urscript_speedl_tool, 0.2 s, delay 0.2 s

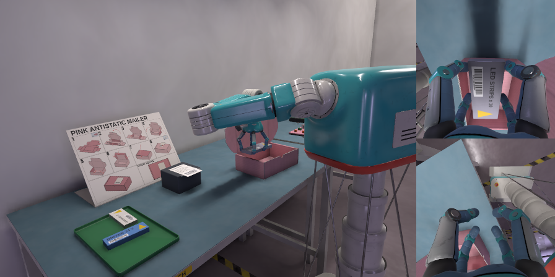R 564 336 1239, -8 100 -4, -37 -7 -93, 35, tips 0 -24 123, 25 0 123, 0 24 123, -25 0 123. L 170 363 1114, 0 100 -2, -100 0 7, 77, tips 0 47 123, 43 0 123, 0 -44 123, -45 0 123. Base. Camera 1282, -1 27 96, 100 5 0

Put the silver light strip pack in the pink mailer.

speedl(in_tool([0.000, 0.000, 0.000, 0.00, 0.00, 0.00]), a=5) # right
rq_move(184) # right
set_thumb([0.000, 0.000, 0.000]) # right
set_index([0.000, 0.000, 0.000]) # right
set_middle([0.000, 0.000, 0.000]) # right
set_ring([0.000, 0.000, 0.000]) # right
speedl(in_tool([-0.103, -0.083, 0.020, -0.04, -0.01, 0.02]), a=5) # left
rq_move(129) # left
set_thumb([0.000, 0.000, 0.000]) # left
set_index([0.000, 0.000, 0.000]) # left
set_middle([-0.005, 0.000, -0.002]) # left
set_ring([0.000, 0.000, 0.000]) # left
set_base([0.000, 0.000, 0.00])
